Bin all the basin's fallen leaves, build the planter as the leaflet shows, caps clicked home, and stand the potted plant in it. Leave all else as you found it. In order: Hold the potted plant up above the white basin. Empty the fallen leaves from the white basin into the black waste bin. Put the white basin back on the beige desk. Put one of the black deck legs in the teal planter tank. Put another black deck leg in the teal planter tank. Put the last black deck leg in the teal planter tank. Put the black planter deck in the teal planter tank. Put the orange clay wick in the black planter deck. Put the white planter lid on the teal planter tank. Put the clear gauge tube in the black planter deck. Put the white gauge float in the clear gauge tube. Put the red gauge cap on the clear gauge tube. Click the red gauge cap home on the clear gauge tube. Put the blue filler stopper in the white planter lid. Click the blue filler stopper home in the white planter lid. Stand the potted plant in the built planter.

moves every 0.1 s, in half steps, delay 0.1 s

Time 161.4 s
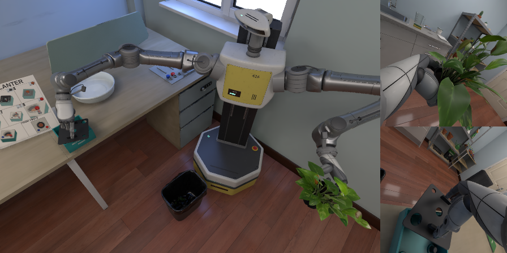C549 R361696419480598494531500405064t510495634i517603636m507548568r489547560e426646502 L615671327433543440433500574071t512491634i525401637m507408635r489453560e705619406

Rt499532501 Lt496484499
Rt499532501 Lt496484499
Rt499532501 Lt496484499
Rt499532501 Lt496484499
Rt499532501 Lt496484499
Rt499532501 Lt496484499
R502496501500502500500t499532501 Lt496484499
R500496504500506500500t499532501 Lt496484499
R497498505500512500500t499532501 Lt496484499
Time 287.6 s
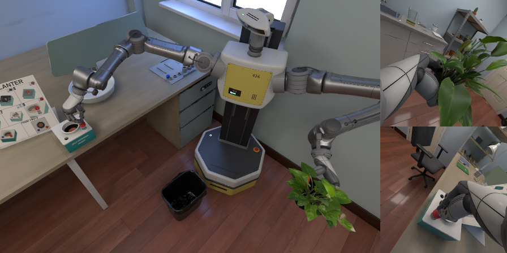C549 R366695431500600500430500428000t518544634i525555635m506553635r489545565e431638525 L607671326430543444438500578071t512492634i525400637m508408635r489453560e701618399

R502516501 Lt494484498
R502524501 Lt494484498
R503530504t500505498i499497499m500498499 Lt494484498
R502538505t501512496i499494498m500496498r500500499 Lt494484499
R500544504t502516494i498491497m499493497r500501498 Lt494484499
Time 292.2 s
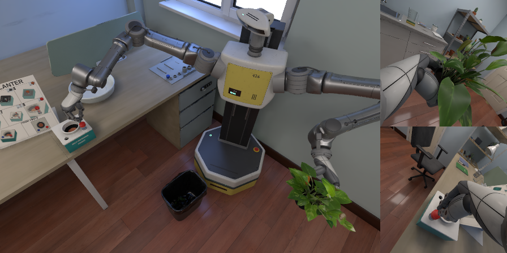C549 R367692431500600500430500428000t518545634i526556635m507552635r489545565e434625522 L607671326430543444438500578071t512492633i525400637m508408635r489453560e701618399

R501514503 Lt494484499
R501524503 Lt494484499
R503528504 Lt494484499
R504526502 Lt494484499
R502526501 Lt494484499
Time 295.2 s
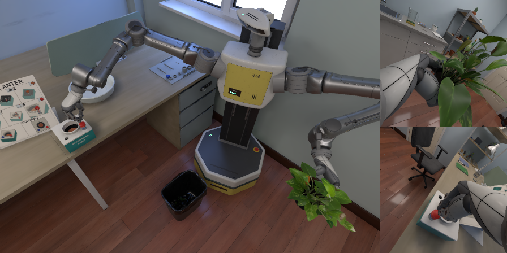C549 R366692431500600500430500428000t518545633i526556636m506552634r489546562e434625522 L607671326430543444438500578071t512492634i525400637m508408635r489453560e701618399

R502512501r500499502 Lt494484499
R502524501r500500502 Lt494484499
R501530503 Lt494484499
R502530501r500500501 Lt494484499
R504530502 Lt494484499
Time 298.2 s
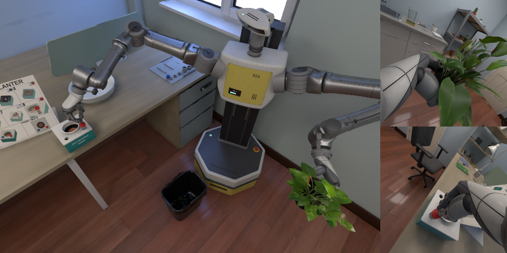C549 R366694431500600501430500428000t518546633i526556635m507552634r489547559e433626522 L607671326430543444438500578071t512492634i525400637m508408635r489453560e701618399

Rt500501500r500498504 Lt494484499
Rr500499503 Lt494484499
Lt494484499
Lt494484499
R502492501r500500501 Lt494484499
R504476502t499494500i501505500m500508501r500499502 Lt494484499
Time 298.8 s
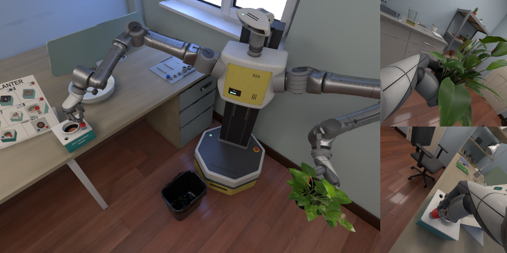C549 R366694431500600501430500428000t518545633i526556636m507553634r489545565e433626522 L607671326430543444438500578071t512492634i525400637m508408635r489453560e701618399

R504462500500502500500t497483501i501517501m500520502r500499505 Lt494484499
R511464497500514500500t496477501i501521501m500524502r500499506 Lt494484498
R517478493500526500500t497481500i500520499m500519500 Lt494484498
R522494491500534500500i499511499 Lt494484498
R523506490500538500500t499497500 Lt494484499
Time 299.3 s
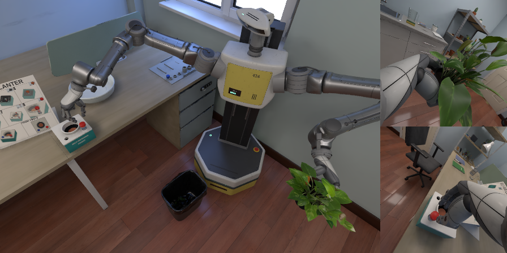C549 R368688431500600501424500435035t514525634i527575636m507576636r489544571e434625522 L607671326430543444438500578071t512492634i525400637m508408635r489453560e701618399

R523512490500538500500i499501500 Lt494484499
R523512490500538500500 Lt494484499
R523512490500538500500 Lt494484499
R523512490500538500500 Lt494484499
R523512490500538500500e493500465 Lt494484499
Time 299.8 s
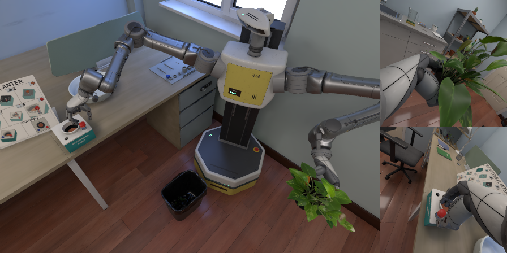C549 R373691428500600500406500465042t514521634i526580636m507579635r489544571e433626519 L607671326430543444438500578071t512492634i525400637m508408635r489453560e701618399

R523512490500538500500e493498461 Lt494484499
R523512490500538500500 Lt494484499
R523514490502538501500 Lt494484498
R522512491502538501500 Lt494484498
R523512490500538500500 Lt494484498
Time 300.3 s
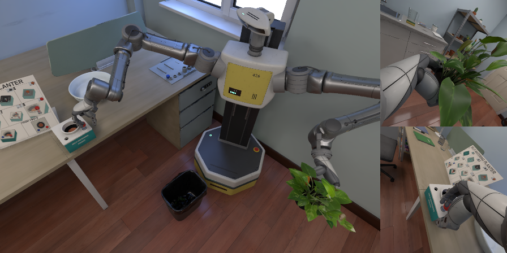C549 R379694425500600500400500500042t514521634i526580636m507579635r489544571e431626510 L607671326430543444438500578071t512492634i525400637m508408635r489453560e701618399

R523512490500538500500 Lt494484499
R523512490500538500500 Lt494484499
R522512491500538500500 Lt494484499
R522512491500536500500 Lt494484499
R520510492502532501500e502502452 Lt494484499
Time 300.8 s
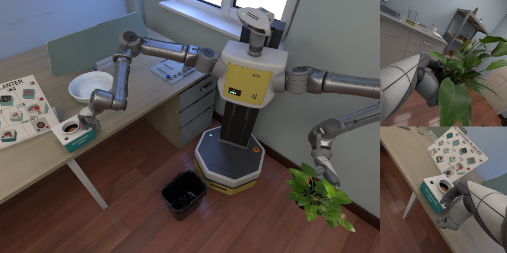C549 R385698422500600499406500534042t514521634i526580636m507579635r489544571e430628499 L607671326430543444438500578071t512492634i525400637m508408635r489453560e701618399

R517508493502528501500 Lt494484499
R514504494500520500500 Lt494484499
R510502498501512498500 Lt494484498
Lt494484498
Lt494484498
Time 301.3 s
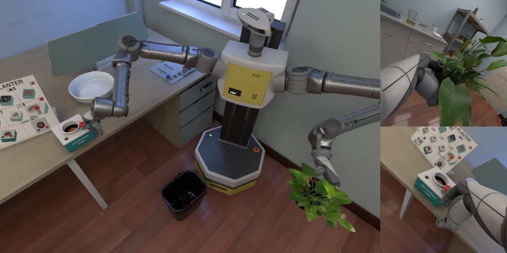C549 R389700420500600500416500554042t514521634i526580636m507579635r489544571e431629491 L607671326430543444438500578071t512492634i525400637m508408635r489453560e701618399

Lt494484499
Lt494484499
Lt494484499 B500500499
Lt494484499 B500503494
Lt494484499 B501508486
Lt494484499 B501514476
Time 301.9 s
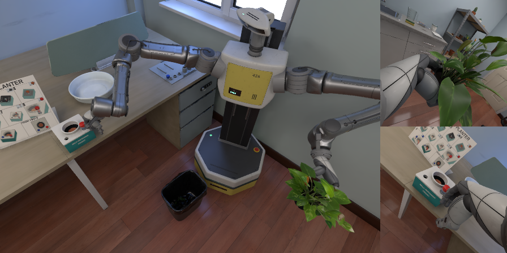C549 R388701422500600500417500555042t514521634i526580636m507579635r489544571e431629492 L606671325429543445439500579071t512492634i525400637m508408635r489453560e701618398

Lt494484499 B502519467
Lt494484499 B502524458
Lt494484498 B503528450
Lt494484498 B504532442
Lt494484498 B505536435
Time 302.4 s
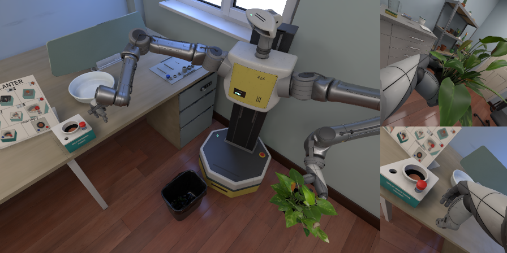C549 R389701446500600500426500567042t514521634i526580636m507579635r489544571e440629507 L590671318422543456451500587071t512492634i525400637m508408635r489453560e696618379

Lt494484499 B506539429
Lt494484499 B506542424
Lt494484499 B506544421
Lt494484499 B506546418
Lt494484499 B507546416
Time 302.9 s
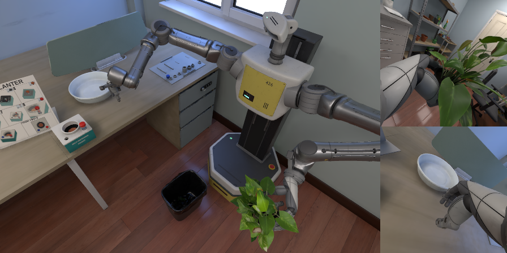C549 R400701489500600500446500584042t514521634i526580636m507579635r489544571e465629533 L559671312413543478476500597071t512492634i525400637m508408635r489453560e678618343

Lt494484499 B507546416
Lt494484499 B507546417
Lt494484498 B507545418
Lt494484498 B506543422
Lt494484498 B505541427
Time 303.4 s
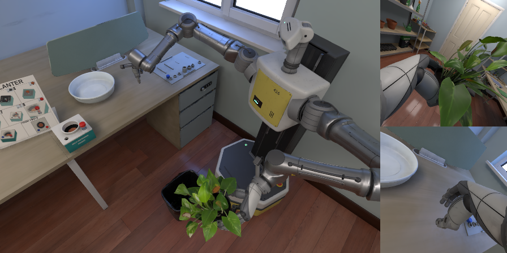C549 R425700531500600500474500597042t514521634i526580636m507579635r489544571e500629555 L524671315410543506506500600071t512492634i525400637m508408635r489453560e646618309

Lt494484499 B505538432
Lt494484499 B505534438
Lt494484499 B504531445
Lt494484499 B503527452
Lt494484499 B502521461
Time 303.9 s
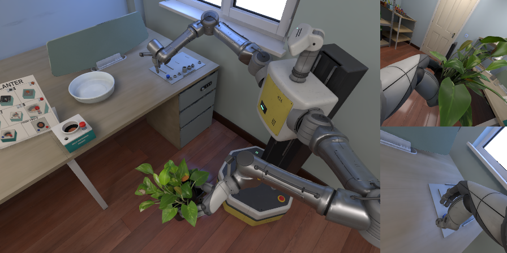C549 R452701557500600500497500600042t514521634i526580636m507579635r489544571e532629563 L499671324414543526529500596071t512492634i525400637m508408635r489453560e615618290

Lt494484499 B502516470
Lt494484499 B501511480
Lt494484498 B500506490
Lt494484498
Lt494484498
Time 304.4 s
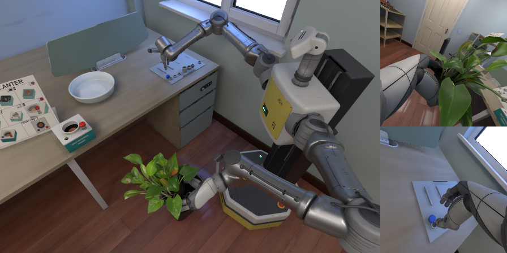C549 R463700565500600500505500600042t514521634i526580636m507579635r489544571e546629564 L490672329416543533537500593071t512492634i525400637m508408635r489453560e601618284

Lt494484499
Lt494484499
Lt494484499
Lt494484499
Lt494484499
Lt494484499
Lt494484499
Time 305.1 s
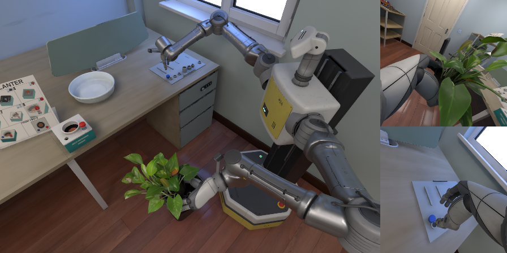C549 R463701565500600500505500600042t514521634i526580636m507579635r489544571e546629564 L491671329416543533537500593071t512492634i525400637m508408635r489453560e601618284

Lt494484498
R503500501 Lt494484498
R507512500500502500500 Lt494484498
R512522500 Lt494484499
R512522500500502500500 Lt494484499
R510516501 Lt494484499
R506508501 Lt494484499
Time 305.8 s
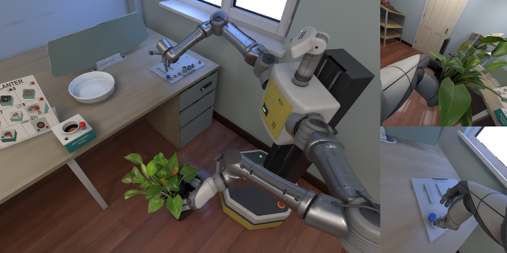C549 R464705565501600500507500600042t514521634i526580636m507579635r489544571e546630565 L491671329416543533537500593071t512492634i525400637m508408635r489453560e601618284

Lt494484499
R502498499 Lt494484499
Lt494484499
Lt494484499
Lt494484498
Lt494484498
Lt494484498
Lt494484499
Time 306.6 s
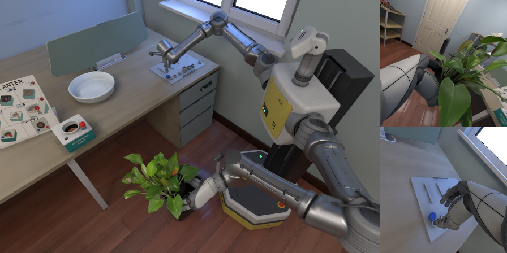C549 R465706565501600500507500600042t514521634i526580636m507579635r489544571e546631565 L491671329416543533537500593071t512492634i525400637m508408635r489453560e601618284

Lt494484499
R502502499 Lt494484499
R503518501 Lt494484499
R503536501 Lt494484499
R503554501 Lt494484499
R503558501 Lt494484499
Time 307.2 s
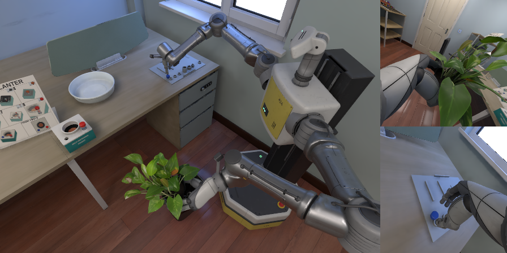C549 R465711565501600500507500600042t514521634i526580636m507579635r489544571e545632565 L491671329416543533537500593071t512492634i525400637m508408635r489453560e601618284

R503548501 Lt494484498
R502530499499500503500 Lt494484498
R502514499 Lt494484498
Lt494484499
Lt494484499
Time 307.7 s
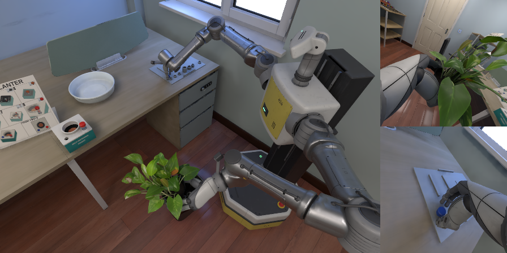C549 R465721565500600500507500600042t514521634i526580636m507579635r489544571e543637564 L491671329416543533537500593071t512492633i525400637m508408635r489453560e601618284

Lt494484499
Rt501503500i500497500m500498500 Lt494484499
Rt501506500i500494500m500495500 Lt494484499
Lt494484499
Rt501505500i500494500m500495500 Lt494484499
Rt501504500i500494500m500495500 Lt494484498
Rt501504500i500494500m500495500 Lt494484498
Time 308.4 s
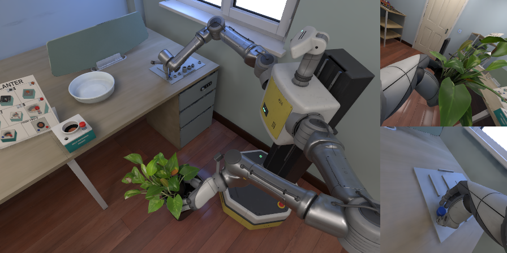C549 R465721565500600500507500600031t515527634i526574636m507574635r489544571e543637564 L491671329416543533537500593071t512492634i525400637m508408635r489453560e601618284

Rt501504500i500494500m500495500 Lt494484498
Rt501504500i500494500m500495500 Lt494484499
Rt500499500i500499500m500495500 Lt494484499
Rm500495500 Lt494484499
Rt501508498i499495498m500498499 Lt494484499
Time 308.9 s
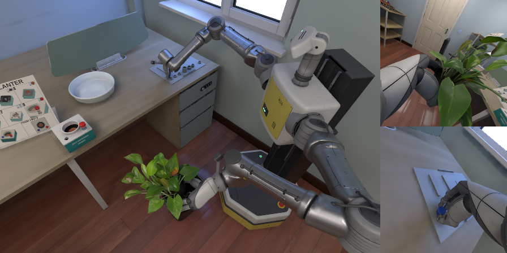C549 R465721565500600500507500600021t515530635i526567636m507567636r489544571e543637564 L491671329416543533537500593071t512492634i525400637m508408635r489453560e601618284

Rt502517496i499491498m500496498r500500497 Lt494484499
Rt502516496i499492498 Lt494484499
Rt501516496i499492498m500495497r500500497 Lt494484499
Rt501516496i498491497m500494497r500500497 Lt494484499
Rt501516496i498490497r500500497 Lt494484498
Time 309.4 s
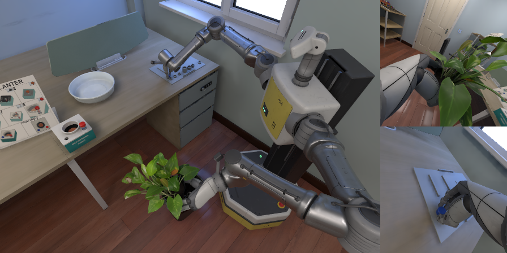C549 R465721565500600500507500600019t515532634i526566636m507567635r489544568e543637564 L491671329416543533537500593071t512492634i525400637m508408635r489453560e601618284

Rt501516495r500500497 Lt494484498
R503494501t501516495r500501497 Lt494484498
R503478501t502516495r500501497 Lt494484499
R502460499t501516495r500501497e501482497 Lt494484499
R502442499t501516495r500501497e503476498 Lt494484499
